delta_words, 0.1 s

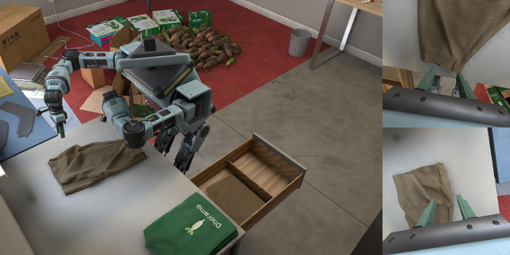R -658 1245 1298, 2 97 -25, -59 21 78, 50. L -331 1242 1329, 20 98 -2, -55 13 83, 50. Base. Camera 1558, 1 68 74, 100 -2 0

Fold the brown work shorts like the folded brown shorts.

R left 5 down 19 near 8 tipnear 2 cw 1 L down 24 away 26 tipnear 3 cw 2 B500500500
